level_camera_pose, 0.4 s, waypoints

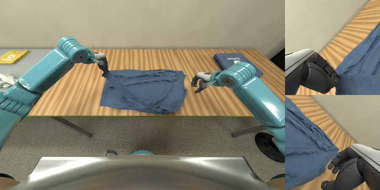R 301 422 343, 0 100 0, -1 0 100, 30, tips 15 24 125, 21 69 126, 4 69 126. L -221 375 444, 1 100 7, -9 7 -99, 0, tips 16 -44 123, 19 -57 125, 4 -51 123. Base. Head 0 55. Camera 585, 0 82 57, 100 0 0
R575606336500600500499500600030t500500500i500500500m500500500 L445594361501600507491507401000t500500500i500500500m500500500 B500500500 E500500

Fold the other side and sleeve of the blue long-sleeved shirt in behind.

L443606371500600509495509401000t503475487i501522490m501506497 E499500
